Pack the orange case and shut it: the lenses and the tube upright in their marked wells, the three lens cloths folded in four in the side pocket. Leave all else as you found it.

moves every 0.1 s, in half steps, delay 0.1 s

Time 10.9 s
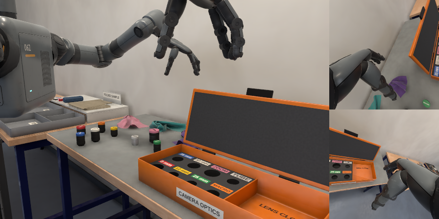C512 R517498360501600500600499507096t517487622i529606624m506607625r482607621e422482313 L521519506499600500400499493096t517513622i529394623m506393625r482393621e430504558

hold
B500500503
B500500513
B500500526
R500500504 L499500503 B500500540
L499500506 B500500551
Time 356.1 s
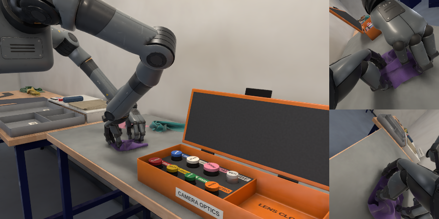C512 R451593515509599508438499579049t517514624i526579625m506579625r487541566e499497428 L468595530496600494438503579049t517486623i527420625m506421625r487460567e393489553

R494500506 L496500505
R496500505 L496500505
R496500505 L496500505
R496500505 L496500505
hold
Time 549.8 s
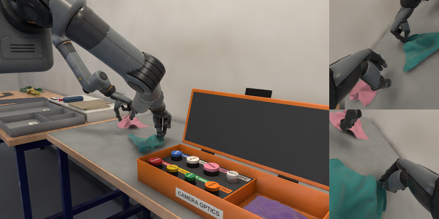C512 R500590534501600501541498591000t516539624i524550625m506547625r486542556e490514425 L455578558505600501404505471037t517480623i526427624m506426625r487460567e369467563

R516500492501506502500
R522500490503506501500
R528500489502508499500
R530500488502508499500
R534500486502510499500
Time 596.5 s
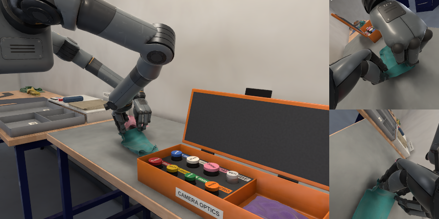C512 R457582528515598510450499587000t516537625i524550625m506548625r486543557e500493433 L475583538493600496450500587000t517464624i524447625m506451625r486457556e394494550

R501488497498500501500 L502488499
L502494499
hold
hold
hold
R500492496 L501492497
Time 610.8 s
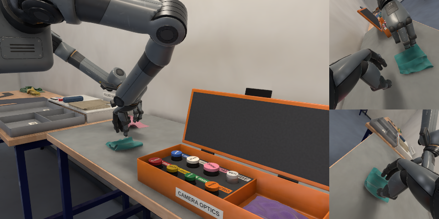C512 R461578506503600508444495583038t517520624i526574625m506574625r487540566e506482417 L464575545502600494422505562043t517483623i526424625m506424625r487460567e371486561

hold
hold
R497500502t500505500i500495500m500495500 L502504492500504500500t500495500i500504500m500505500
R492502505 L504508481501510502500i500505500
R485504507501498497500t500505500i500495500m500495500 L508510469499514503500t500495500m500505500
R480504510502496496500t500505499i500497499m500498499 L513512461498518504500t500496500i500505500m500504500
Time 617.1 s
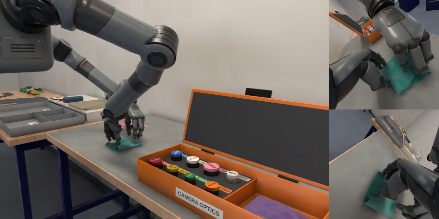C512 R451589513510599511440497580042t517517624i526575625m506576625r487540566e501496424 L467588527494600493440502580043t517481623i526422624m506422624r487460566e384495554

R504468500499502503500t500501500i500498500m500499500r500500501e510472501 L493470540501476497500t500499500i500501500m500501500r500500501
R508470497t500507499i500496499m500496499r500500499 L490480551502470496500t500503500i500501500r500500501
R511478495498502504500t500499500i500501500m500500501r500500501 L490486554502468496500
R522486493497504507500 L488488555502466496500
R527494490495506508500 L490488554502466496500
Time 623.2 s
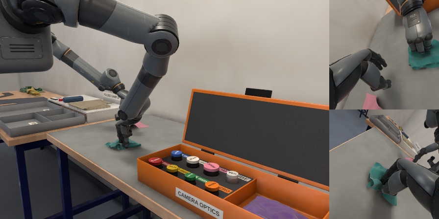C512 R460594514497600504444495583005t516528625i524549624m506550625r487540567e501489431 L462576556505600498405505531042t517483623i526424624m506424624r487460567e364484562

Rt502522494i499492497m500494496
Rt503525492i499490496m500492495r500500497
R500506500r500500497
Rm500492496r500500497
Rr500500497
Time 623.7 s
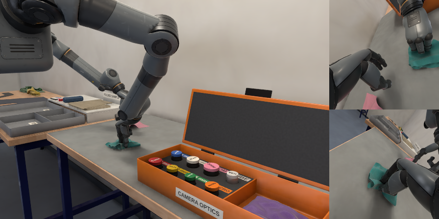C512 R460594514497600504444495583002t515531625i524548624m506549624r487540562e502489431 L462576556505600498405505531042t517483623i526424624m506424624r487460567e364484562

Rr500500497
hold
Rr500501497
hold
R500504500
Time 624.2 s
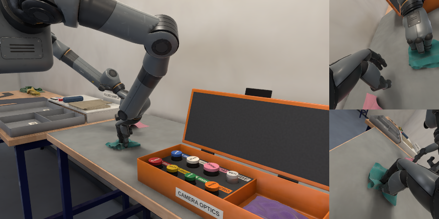C512 R460594514497600504444495583002t515531625i524548624m506549624r487541558e502489431 L462576556505600498405505531042t517483623i526424624m506424624r487460567e364484562

R500500500r500501499
R498492501
R497484502r500501499
R496476505
R496470505
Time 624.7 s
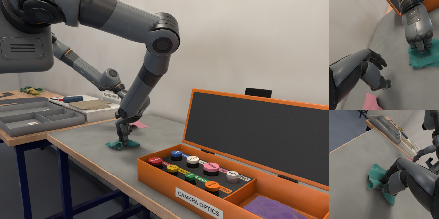C512 R459591515497600504444495583001t515532624i524548624m506549624r486542556e502487431 L462577556505600498405505531042t517483623i526424624m506424624r487460567e364484562

R496466505
R496466505
R496468505
R496472505
R498478504
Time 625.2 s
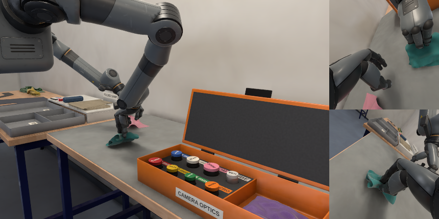C512 R458582516497600504444495583001t515532624i524548624m506549624r486543556e504480432 L462576556505600498405505531042t517483623i526424624m506424624r487460567e364484562

R499484503
R498488501
hold
hold
hold
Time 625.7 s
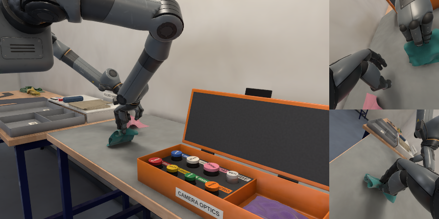C512 R458579517497600504444495583001t515532624i524548624m506549624r486543556e504478432 L462577556505600498405505531042t517483623i526424624m506424624r487460567e364484562

R500492500500502500500
R502480499
R501468497500504500500
R501460497500506500500
R501456497500506500500
R501454497500506500500
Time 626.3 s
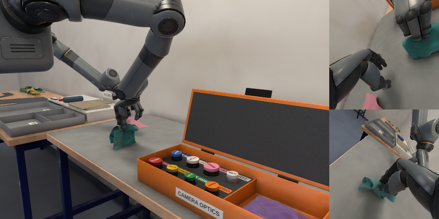C512 R458572516497600505447495585001t515532624i524548624m506549624r486543556e505474428 L462577556505600498405505531042t517483623i526424624m506424624r487460567e364484562

R501454497500506500500
R501456497500506500500
R501466497
R499476498498502501500
R502488499
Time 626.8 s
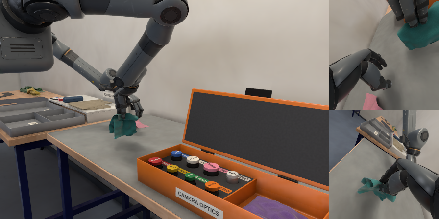C512 R459561516497600505451495587001t515532624i524548624m506549624r486543556e506467425 L462576556505600498405505531042t517483623i526424624m506424624r487460567e364484562

R500496500500502500500
hold
R499500498
hold
hold
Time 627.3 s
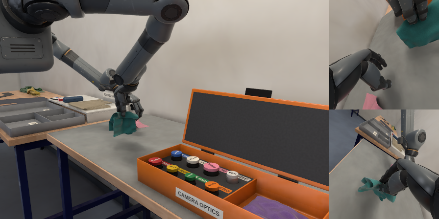C512 R459560515497600505452495587001t515532624i524548624m506549624r486543556e507467425 L462577556505600498405505531042t517483623i526424624m506424624r487460567e364484562

hold
hold
hold
hold
hold
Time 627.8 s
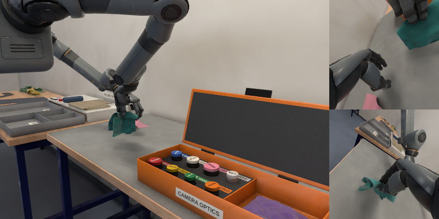C512 R459560516497600505452495587001t515532624i524548624m506549624r486543556e507467425 L462577556505600498405505531042t517483623i526424624m506424624r487460567e364484562

hold
hold
hold
hold
hold
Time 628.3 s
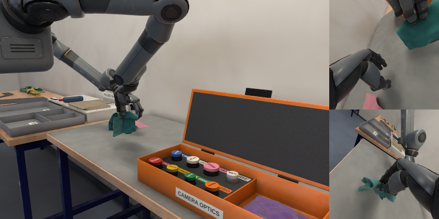C512 R459560516497600505452495587001t515532624i524548624m506549624r486543556e507467425 L462577556505600498405505531042t517483623i526424624m506424624r487460567e364484562

hold
hold
hold
hold
hold
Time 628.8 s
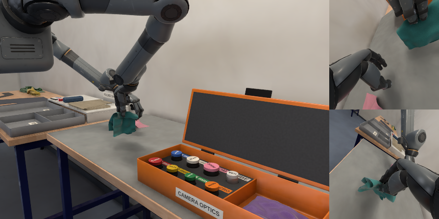C512 R459560516497600505452495587001t515532624i524548624m506549624r486543556e507467425 L462577556505600498405505531042t517483623i526424624m506424624r487460567e364484562

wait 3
Re500492504
Re497480514
hold
Re497478514
R503496498 L500500500
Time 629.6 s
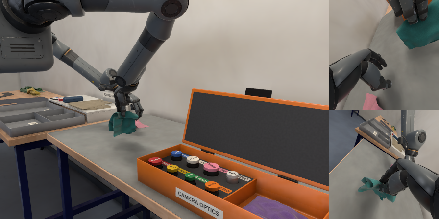C512 R459560516497600505452495587001t515532624i524548624m506549624r486543556e506465426 L462576556505600498405505531042t517483623i526424624m506424624r487460567e364483562

R506488494500502500500 L502500503499498498500
R509478487500504500500 L503498505
R511464481500506500500 L504498509499496498500
R516456473501510502500e504466457 L506496513501496497500
R526452462503516501500e505468433 L505498516501494497500
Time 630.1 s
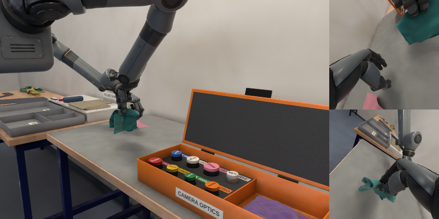C512 R461554513497600505455494589001t515532624i524548624m506549624r486543556e507457421 L463576558506600498404506529042t517483623i526424624m506424624r487460567e364485562

R534454452504518502500 L506498517501494497500
R537464443504520502500 L507498519499494498500
R540476436504522502500 L509498518499494498500
R542482433503524501500 L509498518501494497500
R542482435503524501500e476496404 L507498519500494496500
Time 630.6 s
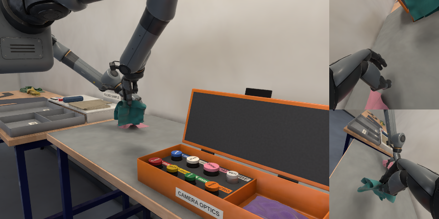C512 R469545500497600509470490595000t515532624i524548624m506549624r486543556e506455401 L465576563508600498403508524042t517483623i526424624m506424624r487460567e364486562

R540484436506522501500e469492408 L507496519500492496500
R542488435506522501500 L506498520501492497500
R544490436503522501500 L507498519501494497500
R544492436503522501500 L507498519498494497500
R547494436504520500500 L509498521498494497500
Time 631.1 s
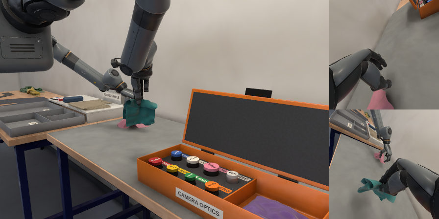C512 R482541481499599514493486599000t515532624i524548624m506549624r486543556e494452372 L468575568511599498402512518042t517483623i526424624m506424624r487460567e364488561

R543496441504518500500 L506498517501494497500
R536498453504514500500 L506498513501494497500
R528500463503512501500 L505498511
R528502466502510499500 L505500511499496498500
R526502469501508497500 L505500511
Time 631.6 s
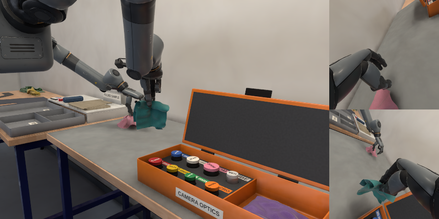C512 R492540468502598518507482598000t515532624i524548624m506549624r486543556e484449361 L469575572514599498402514513042t517483623i526424624m506424624r487460567e365489560

R520504475500506500500 L503500508502498499500
R511504481501506502500e485504484 L502498506502498499500
R511502484503506501500e484510482 L500500504
R511500484e484512482 L502498506499498498500
R511500484502504499500e485510484 L503498505
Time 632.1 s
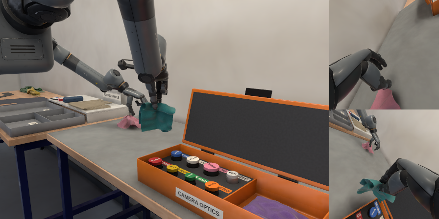C512 R497540462504598519513481597000t515532624i524548624m506549624r486543556e479450357 L470575574515599499402515511042t517483623i526424624m506424624r487460567e365490560

R513504482500506500500e486506485 L503502505500498500500
R518500476503508501500e475504480 L504500507500498500500
R532500458503512501500 L506500513501496497500
R542500442503516498500 L508500516501494497500
R547500436505518497500 L510500515501494497500
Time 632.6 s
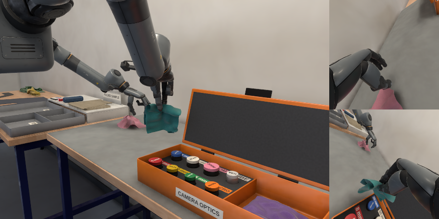C512 R503540454505598520521479596000t514532624i524548624m506549624r486543556e471452350 L471575577516599499402516508042t517483623i526424624m506424624r487460567e366491560

R550500437506518498500 L512500519501494497500
R548500438506518498500 L512504519499494498500
R549502440504518500500 L512506519499494498500
R548502438503520498500 L511506517501494497500
R548500438503520498500 L511506517501494497500
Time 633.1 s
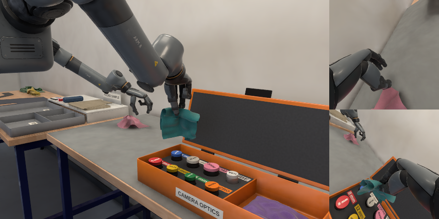C512 R516540437510597524536474590000t514532624i524548624m506549624r486543556e458455344 L475576581518598499402518503042t517483623i526424624m506424624r487460567e369494558

R548500438506518498500 L511506514501496497500
R551502439506518498500 L512506516501496497500
R552504440503518498500 L512508516499494498500
R554504444503516498500 L512508516
R557506444505514497500 L512508516501496497500
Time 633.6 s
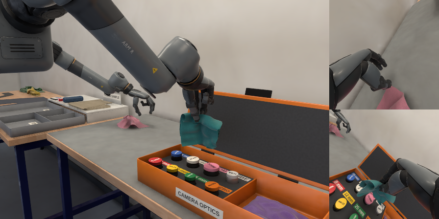C512 R530541421516595526550470581000t514532624i524548624m506549624r486543556e453457342 L478578586520598500402520498042t517483623i526424624m506424624r487460567e373498556

R558508446504514495500 L512506516501496497500
R557510449504514495500 L512508516502494499500
R560510449504514495500 L514508517502494499500
R561512451504512495500 L514508515501496497500
R561512451504512495500 L512508516501496497500
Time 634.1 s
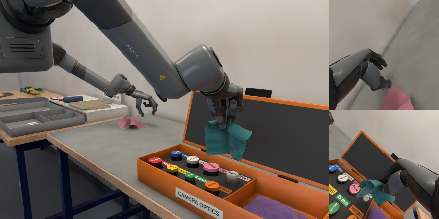C512 R546543407522593528558464573000t514532624i524548624m506549624r486543556e460454345 L482579590522598501403522494042t517483623i526424624m506424624r487460567e378502553

R560512452504512495500 L512508516499496498500
R560510452504514495500 L511508514499496498500
R561510451504514495500 L511508514502494499500
R557510452502512496500 L511508514502494499500
R550510459502510496500 L510506512
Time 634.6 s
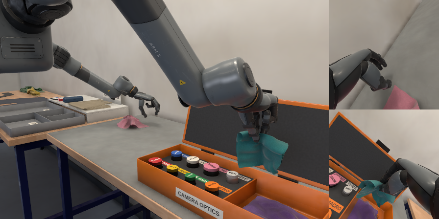C512 R562546394529591529564459565000t514532624i524548624m506549624r486543556e474450353 L485582594523597502403523490042t517483623i526424624m506424624r487460567e385505549

R539508468503508498500 L508504509499498498500
R528504477502506499500 L505504508
R519502485501504497500 L503502505502498499500
L501500502
R501500497
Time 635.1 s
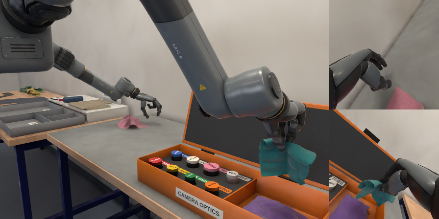C512 R571548387533590529567456560000t514532624i524548624m506549624r486543556e482451358 L487583596524597503404524488042t517483623i526424624m506424624r487460567e388506546

hold
hold
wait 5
R501504502
R501510502
R500514504502500499500
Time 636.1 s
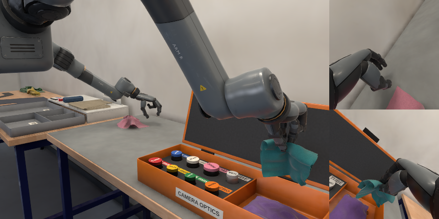C512 R571548387533590529566456560000t514532624i524548624m506549624r486543556e483451359 L487583596524597503404524488042t517483623i526424624m506424624r487460567e388506546

R502518506
R503526508503500498500e522514516
R504530509
R503534508501500497500
R506530510502500496500
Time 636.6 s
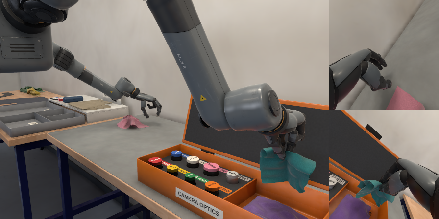C512 R572555389534589531566454560000t514532624i524548624m506550624r486543556e489454364 L487583596524597503404524488042t517483623i526424624m506424624r487460567e389506546

R503532508502502496500e518528513
R503530508502500496500e514528510
R500532507e513530509
R502532506502500499500e511528510
R499534503502502499500e510530508
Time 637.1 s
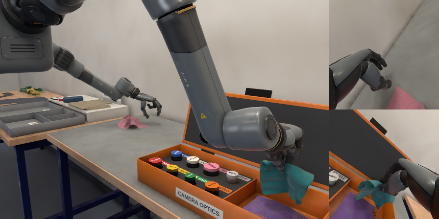C512 R573563392536587533564451559000t514532624i524548624m506550624r486543556e493462367 L487583596524597503404524488042t517483623i526424624m506424624r487460567e388506546

R498532501e507526507
R494532499e509530506
R494530494
R490530492498500501500
R489526490497500502500
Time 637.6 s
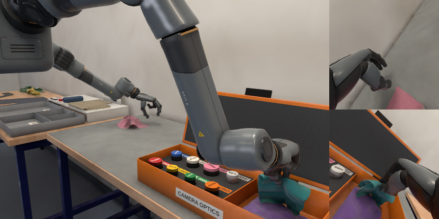C512 R572572391537587533565450558000t514532624i524548624m506550624r486543556e495469370 L487583596524597503404524488042t517483623i526424624m506424624r487460567e388506546

R486526490495500503500
R485526488496500505500
R485526488496500505500
R485526488494500506500
R487526487493500507500
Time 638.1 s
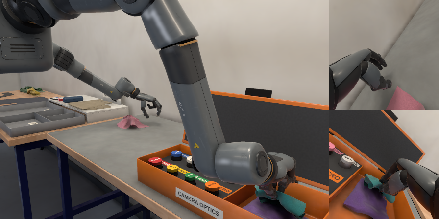C512 R568579388534589530566455560000t514532624i524548624m506550624r486543556e495472370 L487583596524597503404524488042t517483623i526424624m506424624r487460567e388506546

R487524487492500510500
R488522489492500510500
R489518490493500507500e497504495
R491512494494500506500e497506492
R495508496
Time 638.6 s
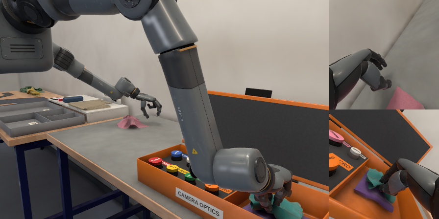C512 R565586385527593524569464563000t514532624i524548624m506549624r486543556e495474370 L487583596524597503404524488042t517483623i526424624m506424624r487460567e388506546

R496504498498500501500
hold
hold
hold
R500500500499500503500t504519494i500494498m500495497r500500501
R500500500498500504500t503508497i501507501m500506499r500499505
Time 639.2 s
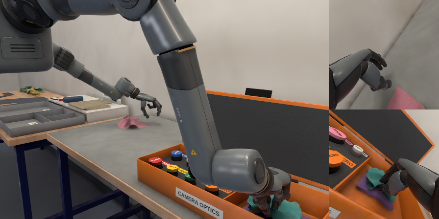C512 R564586384526594523570466563000t514532624i524548624m506549624r486543556e495474370 L487583596524597503404524488042t517483623i526424624m506424624r487460567e388506546

R499502498495500503500t503494499i502518502m500517500r500498508
R499502498495500503500t502489499i502519500m500521500r500500507
R499502498496500505500t501486500i502520498m500518500r500500506
R499500498498500504500t500492500m500509500r500499504
R499500498498500504500i501507500
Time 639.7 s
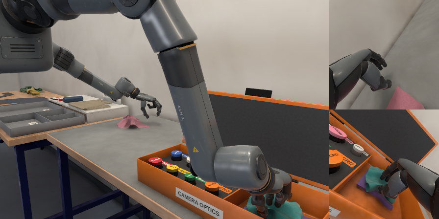C512 R564587384522595520571470564028t517524623i525566625m506570624r487542565e495473370 L487583596524597503404524488042t517483623i526424624m506424624r487460567e388506546

R497502499496500505500
R499502498496500505500i500500501
R499502498495500503500i500499500
R499500498497500502500
R497500499498500504500
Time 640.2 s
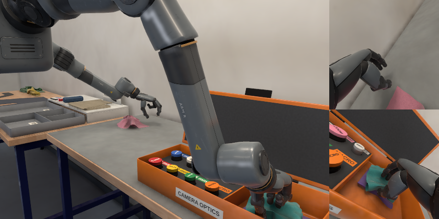C512 R564588384518597516572476565036t517521623i526573625m506573624r487540567e495472370 L487583596524597503404524488042t517483623i526424624m506424624r487460567e388506546

R499502498496500505500
hold
R500500500498500501500
R498500501498500501500
hold
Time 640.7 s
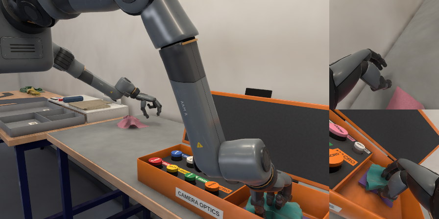C512 R563588383516598514573479565035t517521623i526572624m506573624r487540567e495471370 L487583596524597503404524488042t517483623i526424624m506424624r487460567e388506546

hold
hold
R500494500
R500486500
R500478500
R500472500
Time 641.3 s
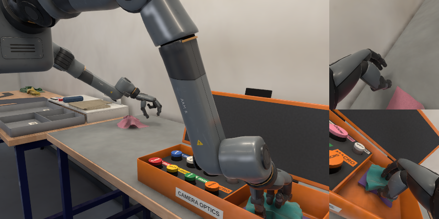C512 R563587383516598514573479565035t517521623i526572624m506573624r487540567e495470369 L487583596524597503404524488042t517483623i526424624m506424624r487460567e388506546

R497466499
R499458498
R500456500
R500458500
R500462500
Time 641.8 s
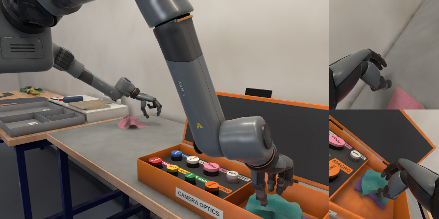C512 R563576383516598513573479566035t517521623i526572624m506573624r487540567e490460364 L487583596524597503404524488042t517483623i526424624m506424624r487460567e388506546

R500468500
R500478500
R500484500
hold
R500496500
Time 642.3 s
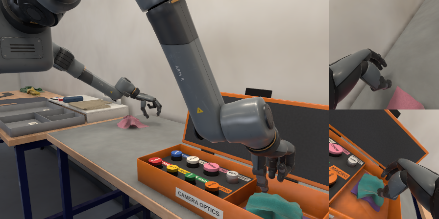C512 R563569383516598513573479566035t517521623i526572624m506573624r487540567e488456362 L487583596524597503404524488042t517483623i526424624m506424624r487460567e388506546

hold
hold
R496490505 L500500500500498500500
R491478508502498499500 L498502501500496500500
R484462515502496499500 L498502501500496500500
R477452520502494499500 L497502502500494500500
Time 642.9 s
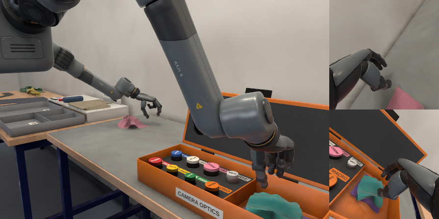C512 R562566385516598514572479566035t517521623i526572624m506573624r487540567e485453360 L487583596524597503404524487042t517483623i526424624m506424624r487460567e388506546

R468450535502492499500 L497502502500492500500
R455452548500490500500 L497504502500490500500
R449460557500490500500 L498504501500490500500
R445468562501490502500e458478479 L497506502500488500500
R442474566499488503500 L498506504500488500500
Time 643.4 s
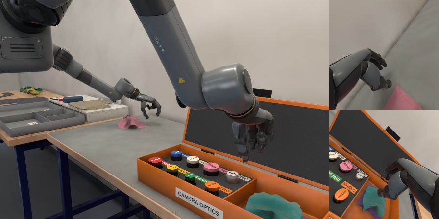C512 R551554396516598516566478572035t517521623i526572624m506573624r487540567e474444354 L486584597524597505405524479042t517483623i526424624m506424624r487460567e385506548

R442476566498488501500 L497504502500490500500
R444480564498488501500 L497502502500490500500
R447486565498488501500 L498504501500490500500
R456492554498488501500 L499504503500492500500
R464498544499490503500e504492502 L498502501500494500500
